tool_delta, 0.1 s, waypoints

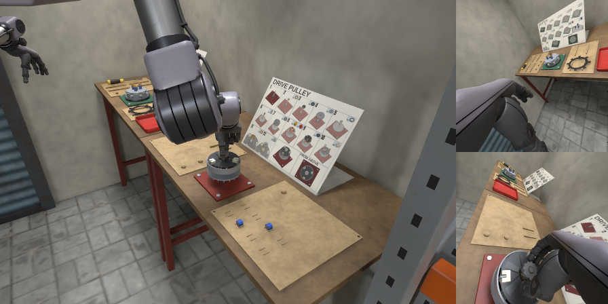R -13 479 827, 0 100 -1, 3 1 100, 39, tips 15 20 124, 23 73 125, 5 74 125, -11 40 66, -27 38 60. L -776 334 1184, 0 100 0, -6 0 -100, 96, tips 15 12 123, 26 -105 124, 5 -106 125, -16 -106 122, -40 -102 103. Base. Camera 594, 0 50 87, 100 0 0

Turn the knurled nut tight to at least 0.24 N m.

R500500500499500396501t500500500i500500500m500500500r500500500l500500499 L500500500500500500500 B500500500
